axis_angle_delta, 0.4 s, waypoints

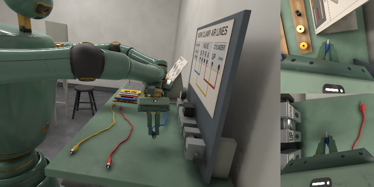R 617 -115 61, 7 -49 -87, -99 -10 -3, 14. L 700 307 59, 24 44 -86, 89 -46 2, 14. Base. Camera 557 -655 368, 0 95 -30, 100 2 7

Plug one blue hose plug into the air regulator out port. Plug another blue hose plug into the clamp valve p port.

right position: -1.7 1.9 5.6; rotation: 0.08 -0.08 0.99 21.2; gripper: 0.0
left position: -3.0 -1.8 5.4; rotation: -0.14 -0.06 -0.99 19.4; gripper: 0.0
base: 0.0 0.0 0.0
